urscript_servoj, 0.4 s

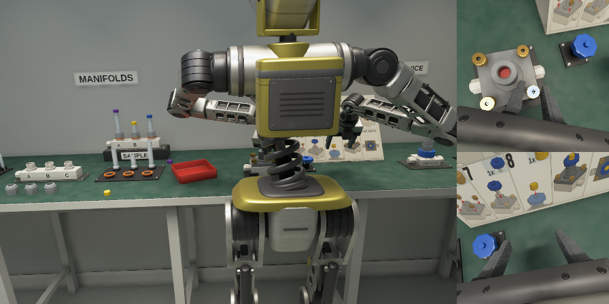R joints 0 55 -18 132 -150 79 45, 391 -279 105, 52 -1 -85, -2 -100 0, 76. L joints 67 22 -104 123 -151 79 84, 345 -14 79, 46 -23 -86, -44 -90 1, 28. Torso joints 481. Base. Camera -751 155 451, 95 0 -30, -1 -100 -3
servoj([-0.0084, 0.9686, -0.3123, 2.3113, -2.6115, 1.3735, 0.7930]) # right
rq_move(78) # right
servoj([1.1649, 0.3781, -1.8065, 2.1424, -2.6342, 1.3796, 1.4690]) # left
rq_move(191) # left
set_torso([0.481])
set_base([0.000, 0.000, 0.0000])

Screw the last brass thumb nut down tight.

servoj([-0.0065, 0.9688, -0.3119, 2.3123, -2.6096, 1.3757, 0.7930]) # right
servoj([1.1028, 0.1552, -1.6058, 1.8563, -2.2759, 1.7520, 2.1497]) # left
set_base([0.000, 0.000, 0.0001])
